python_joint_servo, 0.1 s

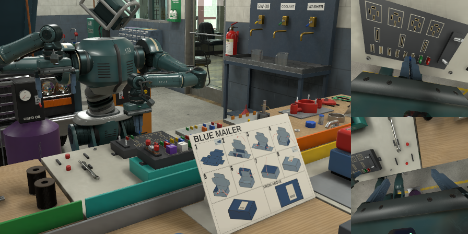R joints 109 77 -80 120 -71 112 -132, 336 -339 1125, 1 0 -100, -2 -100 0, 110. L joints 76 15 -87 111 77 -95 95, 336 -10 919, 0 1 -100, -2 -100 -1, 4. Torso joints 405. Base. Camera 1672 -718 1431, -79 53 -29, 56 83 0
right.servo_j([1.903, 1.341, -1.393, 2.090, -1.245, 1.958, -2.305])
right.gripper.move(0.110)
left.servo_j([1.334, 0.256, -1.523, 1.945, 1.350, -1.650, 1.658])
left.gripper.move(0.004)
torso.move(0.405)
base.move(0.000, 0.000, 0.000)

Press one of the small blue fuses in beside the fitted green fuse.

left.servo_j([1.324, 0.231, -1.531, 1.921, 1.334, -1.640, 1.660])
left.gripper.move(0.000)
